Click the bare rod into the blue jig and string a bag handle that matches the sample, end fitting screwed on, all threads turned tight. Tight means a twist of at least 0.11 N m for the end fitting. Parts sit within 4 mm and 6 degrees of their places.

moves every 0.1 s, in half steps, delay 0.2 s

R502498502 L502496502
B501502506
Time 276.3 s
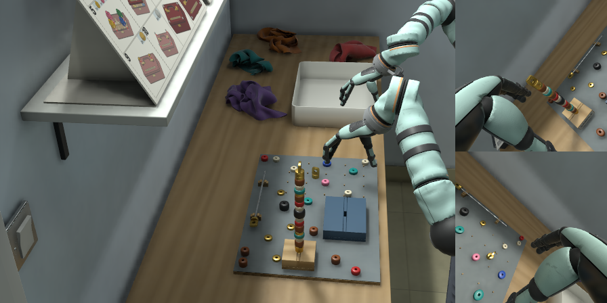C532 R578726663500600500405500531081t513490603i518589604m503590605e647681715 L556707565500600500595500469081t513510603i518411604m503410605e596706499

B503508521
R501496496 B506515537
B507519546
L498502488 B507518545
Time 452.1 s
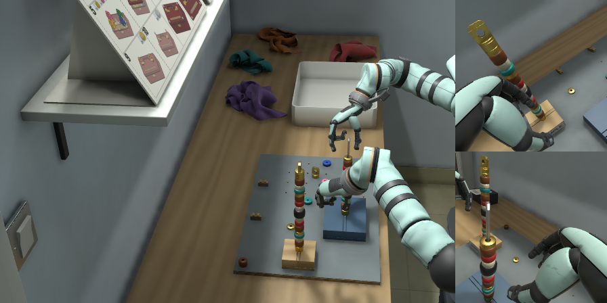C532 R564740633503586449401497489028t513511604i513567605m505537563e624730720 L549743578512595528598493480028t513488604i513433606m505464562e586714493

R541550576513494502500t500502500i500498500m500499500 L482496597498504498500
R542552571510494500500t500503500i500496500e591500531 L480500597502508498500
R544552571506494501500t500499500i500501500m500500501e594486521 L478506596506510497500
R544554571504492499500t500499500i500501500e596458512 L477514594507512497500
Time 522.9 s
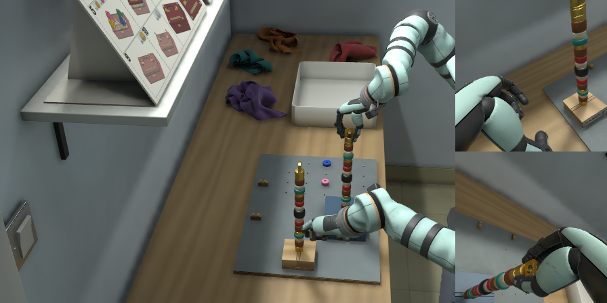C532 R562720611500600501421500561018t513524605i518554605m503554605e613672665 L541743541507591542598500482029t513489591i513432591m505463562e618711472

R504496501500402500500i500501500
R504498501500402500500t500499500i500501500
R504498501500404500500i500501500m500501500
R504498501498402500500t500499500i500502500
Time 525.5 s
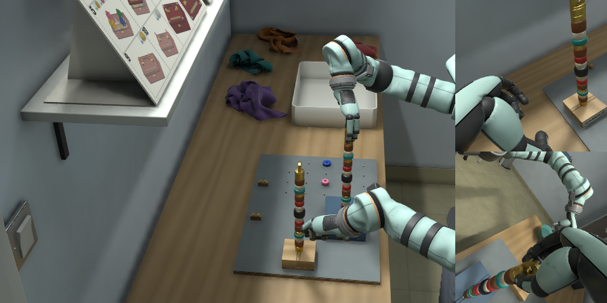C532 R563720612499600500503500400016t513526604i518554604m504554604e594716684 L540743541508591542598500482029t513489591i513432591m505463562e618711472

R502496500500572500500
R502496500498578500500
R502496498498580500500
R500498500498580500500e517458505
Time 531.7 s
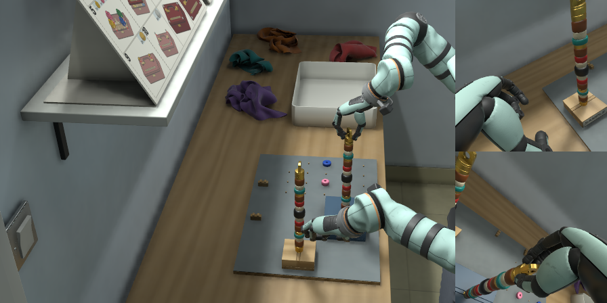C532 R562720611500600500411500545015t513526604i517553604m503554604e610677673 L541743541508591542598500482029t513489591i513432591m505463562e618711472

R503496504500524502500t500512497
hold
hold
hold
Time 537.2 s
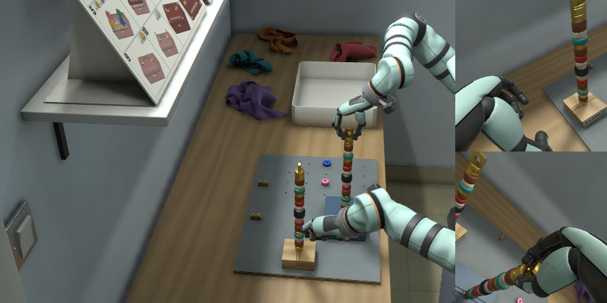C532 R562720611500600500406500534016t511525604i518552604m503554605e610677674 L541743541508591542598500482029t513489591i513432591m505463562e618711472

R503496504
Rt503510497i499496499m500497499
R500498502500498500500t501503499i500498499m500499499
R500498502500494500500t500499500i500500499m500501500
R503496504500484500500t500499500i500501500
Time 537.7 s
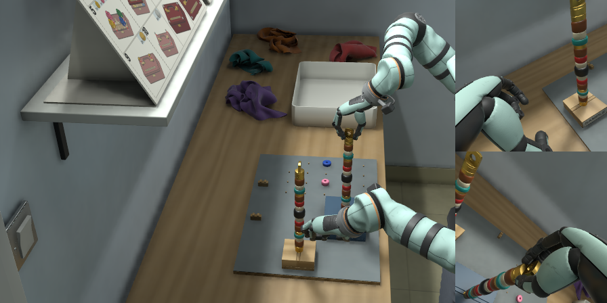C532 R562720611500600500406500534016t511525604i518553604m503554605e610677674 L541743541508591542598500482029t513489591i513432591m505463562e618711472

R505494503500476500500t500499500i500502500m500502500
R505494503500472500500i500502500m500502500
R504494501500472500500
R504494501500472500500
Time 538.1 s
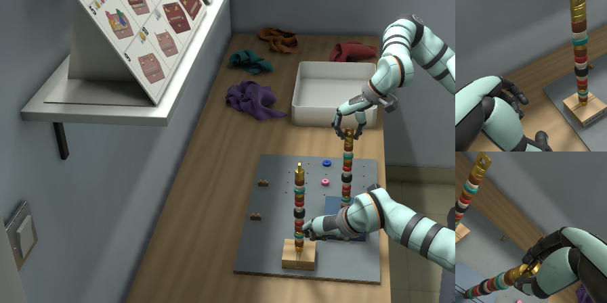C532 R562719611500600500402500520020t511522604i518554604m503556605e609681679 L540743541508591542598500482029t513489591i513432591m505463562e618711472

R504494501498472500500i500499500
R504494501498472500500t500499500i500499500
R505494503500470500500t501499500i500501501
R505496503500470500500i500502501m500501500
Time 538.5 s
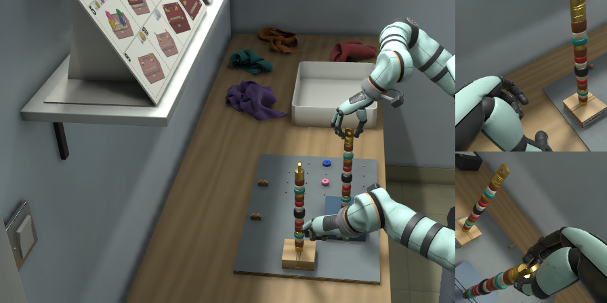C532 R563719611500600500400500499021t511522604i518554604m503557605e607686684 L541743541508591542598500482029t513489591i513432591m505463562e618711472

R504496501500470500500i500503501
R504494501500470500500
R504494501500470500500
R504494501500470500500
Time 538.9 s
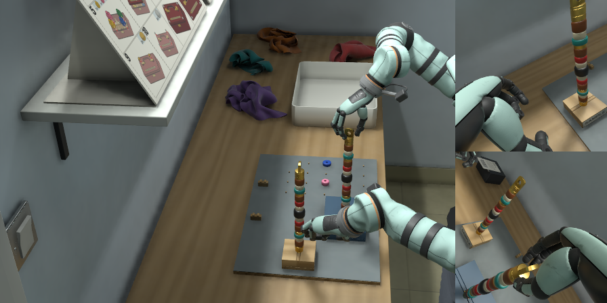C532 R563718611499600500403499476023t512522604i518556605m503558605e606691688 L540743541508591542598500482029t513489591i513432591m505463562e618711472

R505494503500470500500
R505496503498470500500
R504496501498470500500
R504494501500470500500
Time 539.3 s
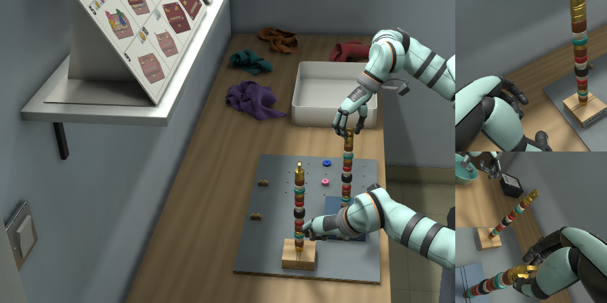C532 R563717611499600500411499454024t512521604i518557605m503558605e604696691 L540743541508591542598500482029t513489591i513432591m505463562e618711472

R504494501500474500500
R502496502500484500500
hold
hold
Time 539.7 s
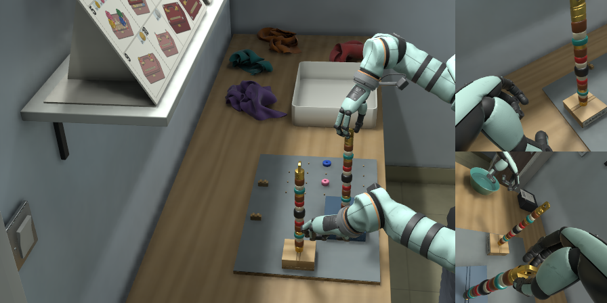C532 R564717611499600500422499437024t512521604i518557605m503558605e603700692 L540743541508591542598500482029t513489591i513432591m505463562e618711472

Rt501506500m500493500
Rt502513499m500490497
Rt502513499m500490497
Rt502513498m500489495
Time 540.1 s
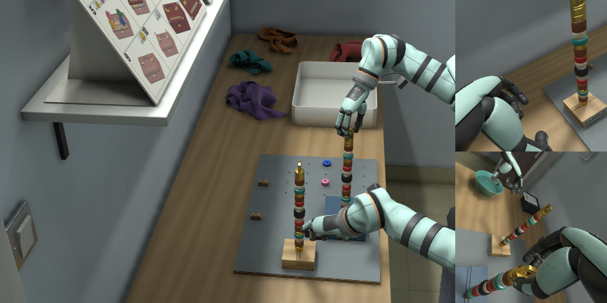C532 R564717611499600500423499436017t513526604i518557605m503553605e603700692 L541743541508591542598500482029t513489591i513432591m505463562e618711472

Rt502512497m501489495
R505496503t502516496m501489494
Rt502517494
Rt502519493
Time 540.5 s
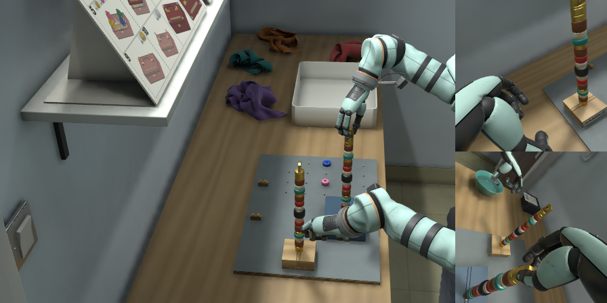C532 R564717611499600500423499436009t514533604i518557605m504551604e603700692 L540743541508591542598500482029t513489591i513432591m505463562e618711472

Rt502521491
Rt502521491
hold
hold
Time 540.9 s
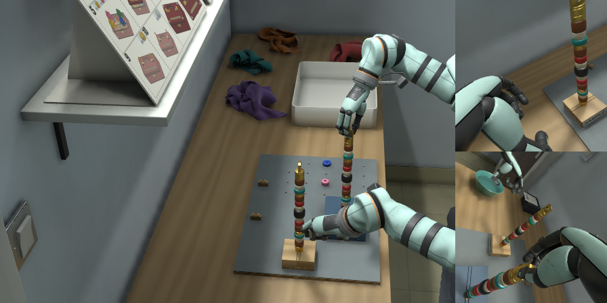C532 R564717611499600500423499436006t513536604i518557605m504552604e603700692 L541743541507591542598500482029t513489591i513432591m505463562e618711472

R502496500500512500500e497498493
R502496498500524500500
R502496498500530500500
R502496498500530500500
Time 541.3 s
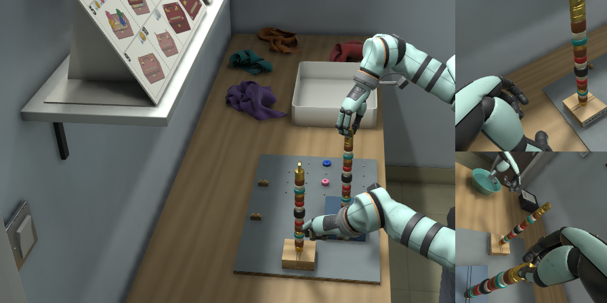C532 R564717611500600500418500443006t513536604i518557605m504553604e603699691 L541743541508591542598500482029t513489591i513432591m505463562e618711472

R502496498500530500500
R502496498500528500500
R502498500500518500500
R502498500500508502500
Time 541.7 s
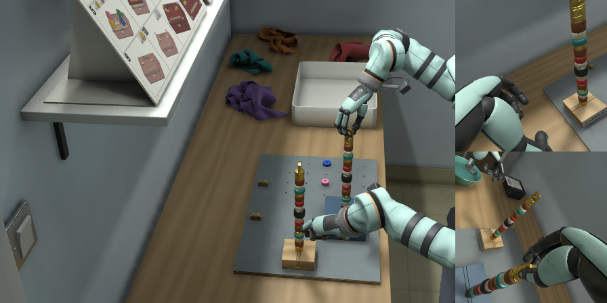C532 R564717611500600500409500460007t511536604i518557605m504554604e605695690 L541743541507591542598500482029t513489591i513432591m505463562e618711472

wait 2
Rt501503498m500489495
Rt500501500m500496499
Rt500500499m500501500
R502496502t500501500i500502500
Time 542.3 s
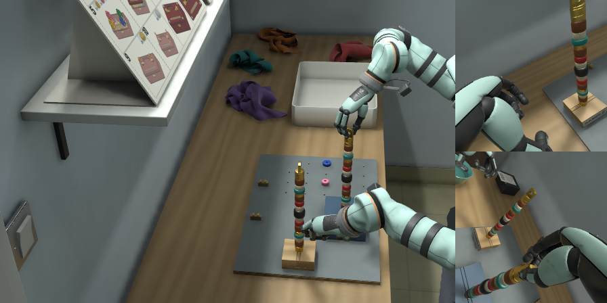C532 R564717611499600500407499465008t511535604i518557605m504554604e605693689 L541743541508591542598500482029t513489591i513432591m505463562e618711472

Rt501500499i500503500m500503500
Rt501499500i500504500m500503500
Rt501493500i500506500m500506500
Rt502481500i500511500m500511501
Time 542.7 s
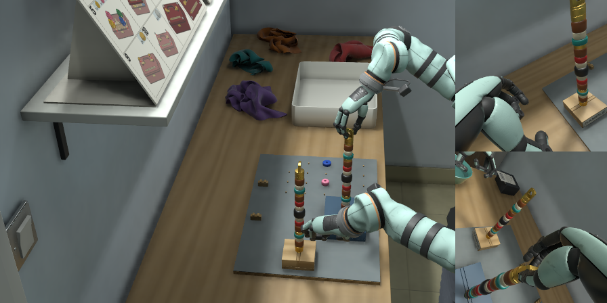C532 R564717610499600500406499465013t510532604i518560605m504556604e605693688 L541743541507591542598500482029t513489591i513432591m505463562e618711472

Ri500508500
Rt501488500i500504500m500505501
Rt501496500i500499500m500499500
Ri500496500
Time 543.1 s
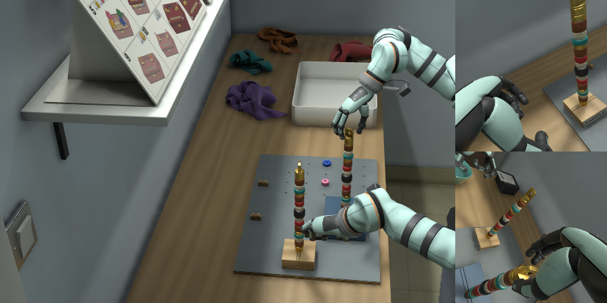C532 R564717610499600500406499465040t512516604i518569605m504566605e605693688 L540743541508591542598500482029t513489591i513432591m505463562e618711472

R503494504i500495500
R503474504
R503454506
R507452517500504500500
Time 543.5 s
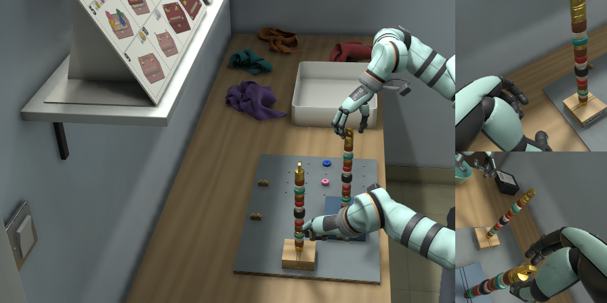C532 R564716611499600500406499465037t513515605i518565605m504564605e605693689 L540743541508591542598500482029t513489591i513432591m505463562e618711472

R515462534500506500500
R531480557498506500500
R545496577500506500500
R555500585500506500500
